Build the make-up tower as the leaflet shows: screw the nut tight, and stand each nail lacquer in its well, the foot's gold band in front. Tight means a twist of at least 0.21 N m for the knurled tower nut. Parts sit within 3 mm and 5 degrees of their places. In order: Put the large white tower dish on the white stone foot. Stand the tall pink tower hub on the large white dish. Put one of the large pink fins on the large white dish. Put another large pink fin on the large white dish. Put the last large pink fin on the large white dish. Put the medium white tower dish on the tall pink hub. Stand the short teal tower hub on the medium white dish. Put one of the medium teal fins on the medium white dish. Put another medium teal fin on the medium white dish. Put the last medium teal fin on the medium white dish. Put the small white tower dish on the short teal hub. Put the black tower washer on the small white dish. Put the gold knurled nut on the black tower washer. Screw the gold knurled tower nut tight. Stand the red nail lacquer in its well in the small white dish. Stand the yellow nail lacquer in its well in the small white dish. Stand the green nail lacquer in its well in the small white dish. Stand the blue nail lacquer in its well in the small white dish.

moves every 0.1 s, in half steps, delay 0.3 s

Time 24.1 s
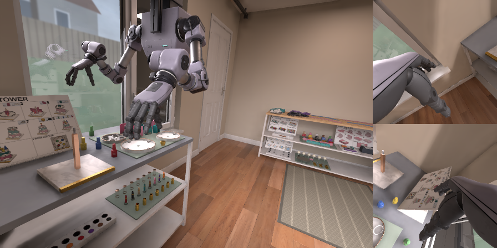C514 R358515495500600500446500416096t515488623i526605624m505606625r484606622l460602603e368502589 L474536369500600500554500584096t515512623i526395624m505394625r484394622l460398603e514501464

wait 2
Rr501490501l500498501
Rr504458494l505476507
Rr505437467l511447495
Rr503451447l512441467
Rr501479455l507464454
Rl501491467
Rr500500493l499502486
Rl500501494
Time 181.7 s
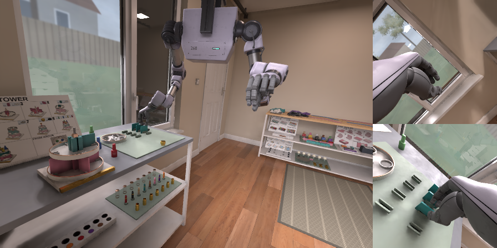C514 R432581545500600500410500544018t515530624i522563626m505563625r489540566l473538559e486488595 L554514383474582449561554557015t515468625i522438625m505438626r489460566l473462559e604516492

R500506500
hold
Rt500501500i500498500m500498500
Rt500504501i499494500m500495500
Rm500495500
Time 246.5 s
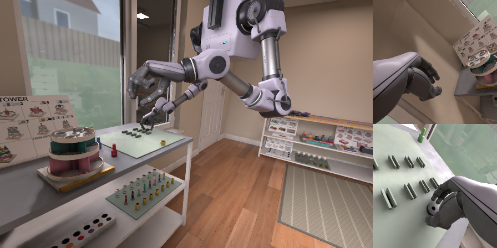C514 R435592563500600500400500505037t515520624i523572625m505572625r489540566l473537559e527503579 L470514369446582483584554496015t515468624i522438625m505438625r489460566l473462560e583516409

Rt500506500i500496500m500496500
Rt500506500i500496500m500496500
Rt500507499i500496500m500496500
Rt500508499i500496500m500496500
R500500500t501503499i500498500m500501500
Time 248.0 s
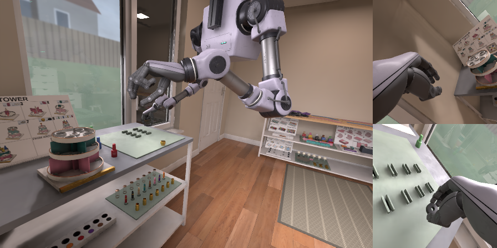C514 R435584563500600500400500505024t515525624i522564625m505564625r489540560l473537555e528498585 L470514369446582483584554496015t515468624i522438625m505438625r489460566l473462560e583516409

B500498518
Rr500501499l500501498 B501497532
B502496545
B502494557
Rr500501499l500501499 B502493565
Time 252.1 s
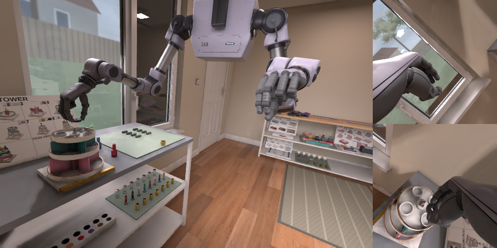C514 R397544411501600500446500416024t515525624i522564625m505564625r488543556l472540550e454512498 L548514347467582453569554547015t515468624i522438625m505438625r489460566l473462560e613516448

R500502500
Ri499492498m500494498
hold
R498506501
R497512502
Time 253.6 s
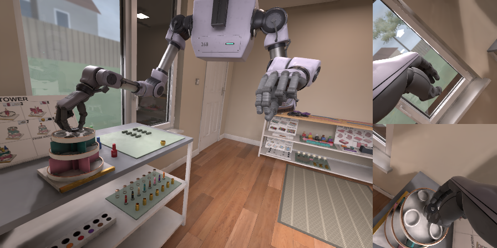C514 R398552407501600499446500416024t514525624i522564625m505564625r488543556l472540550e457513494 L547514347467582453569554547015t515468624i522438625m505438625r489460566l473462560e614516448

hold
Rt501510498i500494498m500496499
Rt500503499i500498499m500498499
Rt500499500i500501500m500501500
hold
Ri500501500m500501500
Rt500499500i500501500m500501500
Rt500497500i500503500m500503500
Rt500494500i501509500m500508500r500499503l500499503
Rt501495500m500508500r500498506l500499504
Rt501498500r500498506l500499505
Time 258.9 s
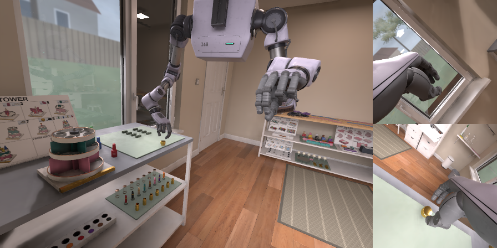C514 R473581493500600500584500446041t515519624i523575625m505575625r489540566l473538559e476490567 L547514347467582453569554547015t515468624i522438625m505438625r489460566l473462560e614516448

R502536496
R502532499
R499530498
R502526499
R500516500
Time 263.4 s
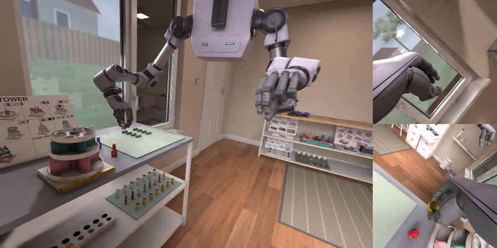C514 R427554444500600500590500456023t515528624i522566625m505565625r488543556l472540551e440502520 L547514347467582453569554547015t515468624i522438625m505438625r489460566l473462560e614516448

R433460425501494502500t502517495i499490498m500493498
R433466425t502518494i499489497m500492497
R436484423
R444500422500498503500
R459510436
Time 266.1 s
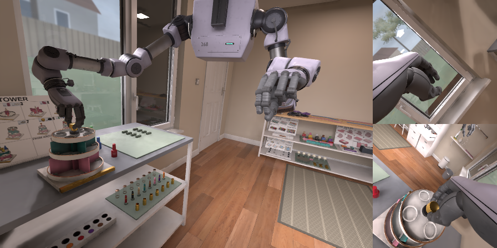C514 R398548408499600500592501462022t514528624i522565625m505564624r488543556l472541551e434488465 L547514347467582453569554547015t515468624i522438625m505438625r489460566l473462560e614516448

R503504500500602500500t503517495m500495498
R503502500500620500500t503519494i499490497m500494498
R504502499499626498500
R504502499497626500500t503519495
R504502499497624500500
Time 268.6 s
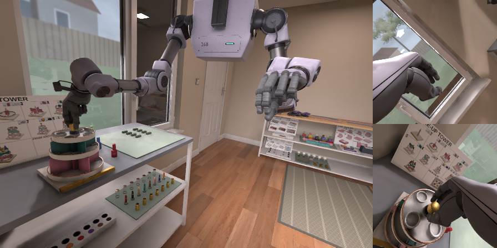C514 R398549407501600500410501544029t514524625i522569625m505568624r488543556l472541551e468508465 L548514347467582454569554547015t515468624i522438625m505438625r489460566l473462560e614516448

R500498500497374500500t501500500m500500501r500497506l501497505
R500500500497376500500r500497507l501498506
R500498500497372500500r500499505l500499505
R500498503497374500500r500500504
R500498503498376497500
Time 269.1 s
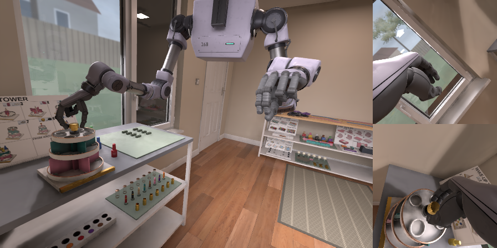C514 R398549407500600501420501440034t515522625i523571625m505571625r489541561l473538555e462514489 L548514347467582454569554547015t515468624i522438625m505438625r489460566l473462560e614516448

R498498501498374497500l500500501
R497496500498374497500
R500498500499376498500t500502500i500499500m500498500
R500496500499376498500t500506500i500496500m500495500
R500496500500382497500m500495500
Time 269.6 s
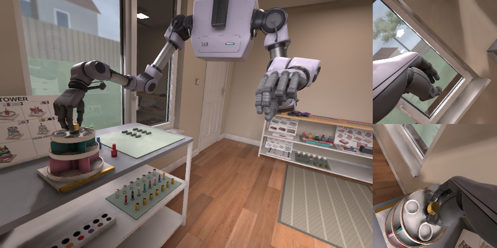C514 R398549408499600501519501402034t515522625i523571625m505571625r489540566l473538559e440504492 L547514347467582453569554547015t515468624i522438625m505438625r489460566l473462560e614516448

R502494499500410497500t500505500i500496500m500496500
R504496499502450496500t500501500i500501500m500499500
R504500502503488498500t501513497i500495499m500495498r500500499l500500499
R502500499502522499500t502524492i499490497m500490496r500500497l500500497
R500500500500566500500t503527491i499489497m500489495
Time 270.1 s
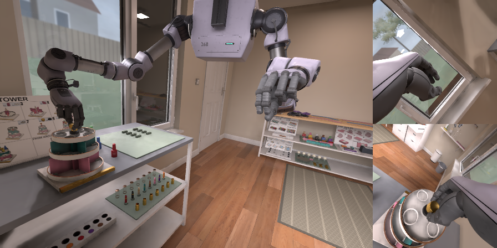C514 R398549408499600499590500456025t515526625i522567625m505565625r489540566l473538560e434489467 L547514347467582453569555547015t515468624i522438625m505438625r489460566l473462560e614516448

R502500499500602500500t503524492i499489497m500489496r500500497l500500497
R502500499500618500500t502522493i499490497m500490496r500500497l500500498
R503500498499626498500t502520494i499491498m500491497l500500498
R503500498497624500500t502518494i499493498m500492497r500500497l500500498
R503500498497626500500t503517495m500493497l500501498
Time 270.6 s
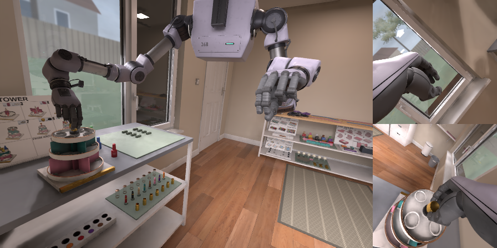C514 R398549408499600501559501420021t515528624i522565625m505564625r489540562l473538556e437500486 L547514347467582454569554547015t515468624i522438625m505438625r489460566l473462560e614516448

R502500496498626501500t503515496i500495499m500494498r500501497l500501498
R500500497498624501500t503513497l500501498
R500500497501628502500r500501498
R499500496501628502500i500495499m500494498r500501499l500501499
R499500496501626502500t503512497r500501499l500501499
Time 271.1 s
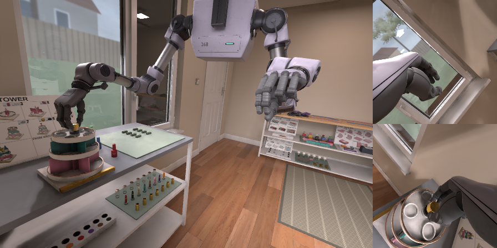C514 R398549408501600500456501410022t514528624i522566625m505565625r488541558l473539553e456513494 L547514347467582454569554548015t515468624i522438625m505438625r489460566l473462560e614516448

R500500497501624502500t503511497i500496499m500495498r500501499l500501499
R499500496503626500500
R499500496503628500500r500501500
R498500497504626499500t502512497
R499498498504620499500t502510498m500496499
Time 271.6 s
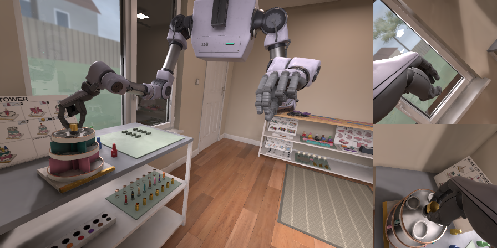C514 R398549408501600498400501499022t515527624i522566625m505564625r488542556l472540551e469511472 L547514347467582453569554548015t515468624i522438625m505438625r489460566l473462560e614516448

R499498498503586500500t501503500i500499500m500498500
R500498500503552500500t501499500i500501500m500499500r500499500
R500500500503512500500t501499500m500500499
R502500499502480499500t501499500i500501500m500501500
R502500499502436499500i500501500m500501500
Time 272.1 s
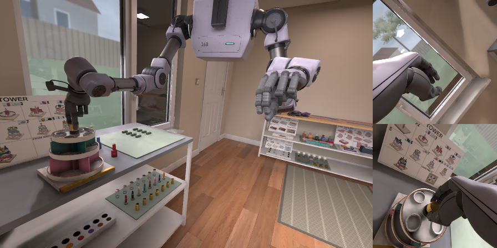C514 R398549408500600499440501580024t514527625i522566625m505565625r488543556l472540551e462497452 L547514347467582453569555547015t515468624i522438625m505438625r489460566l473462560e614516448

R502500499500398500500t500497500i500503500m500503500
R502502499500380500500t500496500i500504500m500503499
R501500502498376501500i500502500m500503499
R498500501498374501500m500501500
R501500502498376501500r500499504l500499503
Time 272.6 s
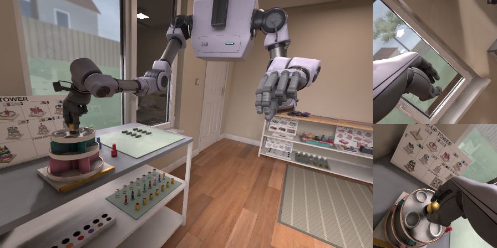C514 R398549407501600500410501544030t515524625i522569625m505569625r488542556l472540551e468508465 L547514347467582454569554547015t515468624i522438625m505438625r489460566l473462560e614516448

R500500500498378501500i500501500m500500501r500499505l500499504
R500498500497376500500m500501500r500499505l500499505
R498498501497374500500t500501500r500499505l500499505
R500498503499376498500r500499505l500499504
R501500502499376498500l500499503
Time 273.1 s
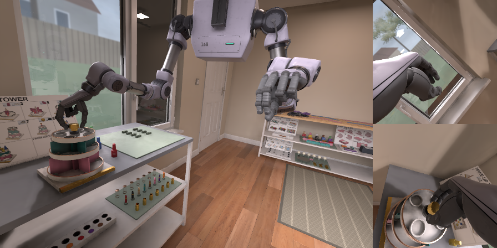C514 R398549407500600501420500439034t515522625i523571625m505571625r488541560l473539554e462514489 L548514347467582454569554547015t515468624i522438625m505438625r489460566l473462560e614516448

R500498500498374497500
R498498501499378496500r500500501
R496498501500376497500t500503500i500499500m500499500
R497498500500374497500t500506500i500496500m500496500
R499496498499380496500i500496500
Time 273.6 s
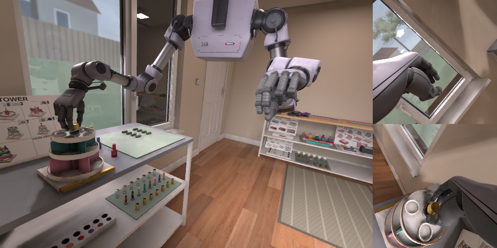C514 R399549408499600500518501402034t515522625i523571625m505571625r489540566l473538559e441504492 L547514347467582453569554547015t515468624i522438625m505438625r489460566l473462560e614516448

R503494500499414496500t500504500i500495500m500496500
R504494499500446497500t500501499i500498500m500498500
R504498502503478498500t501512497i500496499m500496499r500500499l500500499
Rt502523493i499491497m500492497r500500497l500500497
Rt503529490i499489496m500490496
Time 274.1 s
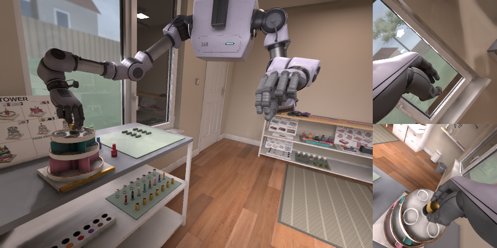C514 R398549408500600498590500456026t515526625i522567625m505567625r489540566l473538559e434489467 L547514347467582453569555547015t515468624i522438625m505438625r489460566l473462560e614516448

Rt503526491m500492496r500500497l500500498
R503498498500502500500t504524492i499490497m500491497r500500497l500500498
R503498498500512500500t504523492m500492497l500500498
R502500499500528500500t504522493i499491498r500500497l500500498
R502500499502566499500t503521494i499492498m500494498l500501498
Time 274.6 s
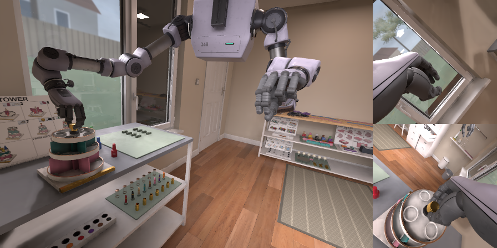C514 R398549408500600500592500462022t514528624i522565624m505565624r489540562l473538556e434488465 L547514347467582453569554547015t515468624i522438625m505438625r489460566l473462560e614516448

R502500499502602499500t502519494r500501497l500501498
R504500499499620498500t501518495i499492498m500495498l500501498
R503500498497626500500t502516495r500501498l500501498
R502500496497626500500i499493498m500495498r500501498
R502500496497624500500r500501499l500501499
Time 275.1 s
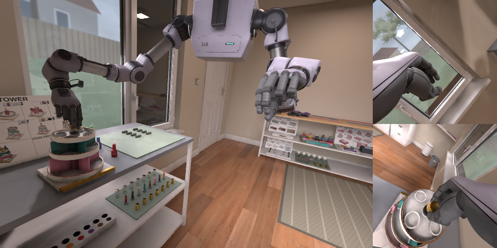C514 R398549408500600501560501420022t515528624i522566625m505565624r488541558l473539553e437500486 L547514347467582454569554547015t515468624i522438625m505438625r489460566l473462560e614516448

R502500496498628501500t503516496r500501499
R500500497498628501500t503517495
R499500496500624500500t503518495i499492498m500494498
R499500496501626502500
R499500496501626502500
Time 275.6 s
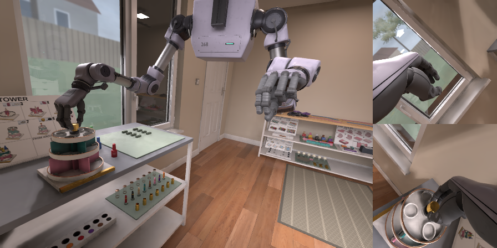C514 R398549408501600500455501410022t514528624i522566625m505565624r488542556l472540551e457513494 L547514347467582454569554548015t515468624i522438625m505438625r489460566l473462560e614516448

R499500496501624502500
R498500497503626500500
R498500497503628500500
R499500498503628500500
R499498498503620500500t503513497i500495499m500496499
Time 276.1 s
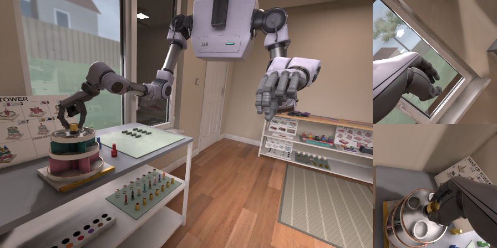C514 R398549408501600498400501498022t514528624i522566625m505565624r488543556l472540551e469511472 L548514347467582453569554548015t515468624i522438625m505438625r489460566l473462560e614516448

R500498500504590499500t501504499i500498500m500498500
R500498500503552500500t500499500i500500499m500499500
R500498500503512500500i500500499m500500499
R500500500502480499500t500499500i500501500
R500500500502436499500m500501500
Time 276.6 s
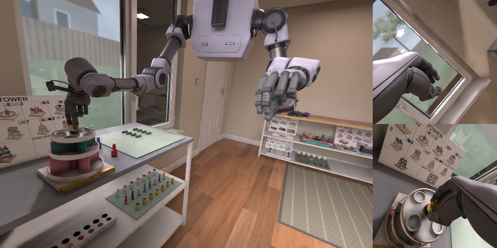C514 R398549408500600499440501580024t513528624i522567625m505566625r488543556l472540551e462497452 L547514347467582453569555547015t515468624i522438625m505438625r489460566l473462560e614516448

R500502500500398500500t500497500i500503500m500503500
R503502500498378501500t500496500m500504500
R501500502498376501500i500501500
R500498500498376501500t501498500i500501500m500501500r500498504l500499504
R500500500498376501500r500497506
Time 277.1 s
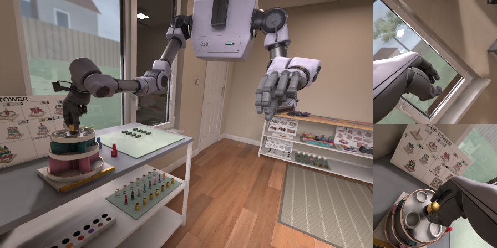C514 R398549407501600500410501544029t513525624i522569625m505569624r488543556l472540551e469508466 L548514347467582454569554547015t515468624i522438625m505438625r489460566l473462560e614516448

R501500502498376501500t501500500m500500501r500498508l500499505
R500500503497374500500t501500500l500499504
R500498500499376498500i500501501r500500504l500499504
R500498500499376498500
R500498500499376498500
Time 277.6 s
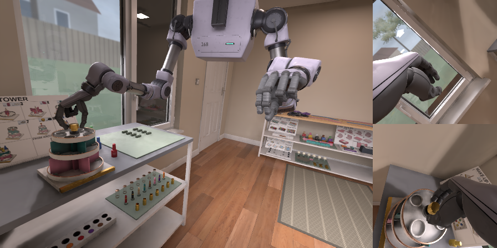C514 R398549408500600501420500439033t514522624i523571625m505571625r489540563l473539556e462514490 L548514347467582454569554547015t515468624i522438625m505438625r489460566l473462560e614516448

R500500503498376497500
R498498501498376497500
R496496501498374497500t500502500i500497500m500498500
R497496500499376496500t500505500i499493500m500495500
R500496500500380497500t500505500m500495500
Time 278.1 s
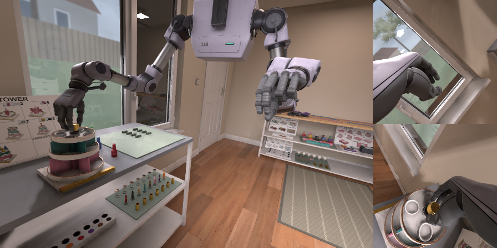C514 R399550408499600501519501402034t515522624i523572626m505571625r489540566l473538559e441504492 L548514347467582453569554547015t515468624i522438625m505438625r489460566l473462560e614516448

R504496499500410497500t500505500m500495500
R503496500502452496500t500505499i500496499m500498499
R501498502503490498500t501515496i499492497m500495497r500501498l500500498
R502498499502522499500t502518495i499490497m500494497r500500497
R500500500500564500500t501513497i499493498m500496499r500500497l500500497
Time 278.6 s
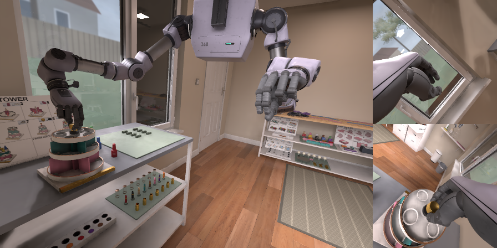C514 R398549408499600499590500456025t515525625i522566626m505565625r489540566l473538559e434489467 L547514347467582453569555547015t515468624i522438625m505438625r489460566l473462560e614516448

R502500499500602500500m500497499r500500497
R503500500500622500500t502511497r500500497l500500498
R502500499499622498500t502512497r500500497l500500498
R502500499499626498500t503513497m500496499r500501497l500500498
R502500499497624500500t503514496i499492498r500501497l500501498
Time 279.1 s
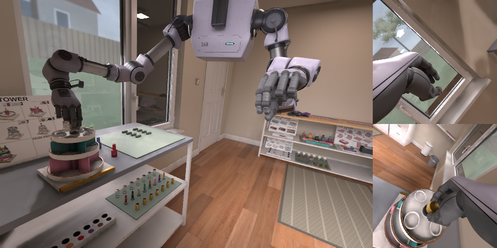C514 R398549408499600500560501420023t514527624i522565625m505565625r489540562l473538556e437500486 L547514347467582454569554547015t515468624i522438625m505438625r489460566l473462560e614516448

R502500496498626501500
R500500497498624501500t503513496r500501498l500501498
R500500497501626502500
R500500497501626502500
R499500496503624500500t504513496r500501499l500501499
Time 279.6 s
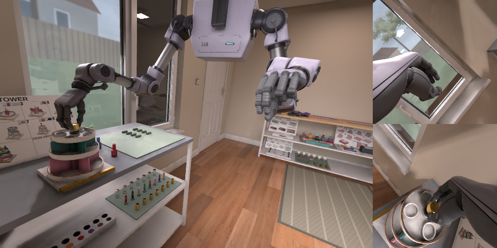C514 R398549408501600500456500410023t514527624i522565626m505565625r488541557l473539553e456513494 L547514347467582454569554548015t515468624i522438625m505438625r489460566l473462560e614516448

R499500496503628500500t504515496m500495498
R499500496504626502500i499491497
R500498497504626502500t504517495m500495498
R500498497503624500500t504518495i499490497
R500498497504622499500t503514496i499493498m500496499
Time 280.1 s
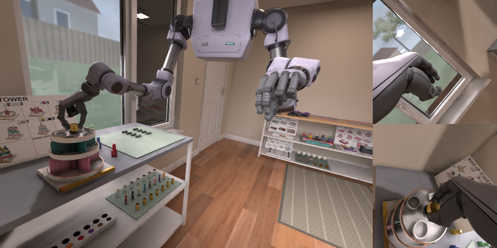C514 R398549408501600498400501500023t515527624i522565626m505564624r488543555l472540551e469511472 L548514347467582453569554548015t515468624i522438625m505438625r489460566l473462560e614516448

R499496498504590499500t501505499i500497499m500498499
R499496498503550500500t500499500i500500501m500500501
R499498498502510499500i500501500m500500499
R500498497502480499500t501499500m500501500
R502500499502436499500i500501499
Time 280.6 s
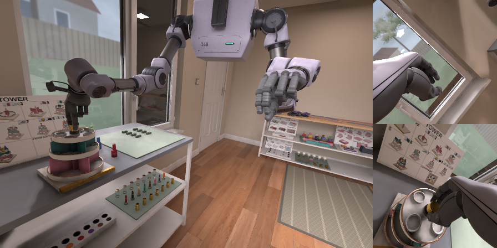C514 R398549408500600499440500580024t514527624i522566625m505565624r488543555l472540551e462497452 L547514347467582453569554547015t515468624i522438625m505438625r489460566l473462560e614516448

R502502499500400500500t500497500i500503500m500502500
R501502502500380500500m500502499
R501500502500374500500t500498500m500502499
R501500502498376501500i500502500r500499502l500499502
R500500500498376501500m500501501r500499505l500499504
